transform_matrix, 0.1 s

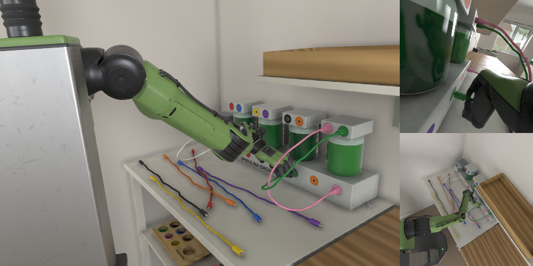R 287 -666 39, -8 -39 -92, -92 -33 22, 0, tips 15 38 104, 19 54 108, 6 43 64, -10 42 57. Base. Camera -615 -206 508, 95 -16 -28, -19 -98 -6
matrix: 0.394 -0.915 -0.082 0.287 -0.857 -0.334 -0.391 -0.666 0.331 0.224 -0.917 0.039; gripper: 0.000; thumb: 0.015 0.038 0.104; index: 0.019 0.054 0.108; middle: 0.006 0.043 0.064; ring: -0.010 0.042 0.057
base: 0.000 0.000 0.000

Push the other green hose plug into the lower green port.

matrix: 0.397 -0.916 -0.064 0.290 -0.850 -0.341 -0.401 -0.671 0.346 0.213 -0.914 0.043; gripper: 0.001; thumb: 0.019 0.049 0.098; index: 0.022 0.039 0.099; middle: 0.006 0.044 0.063; ring: -0.010 0.042 0.056
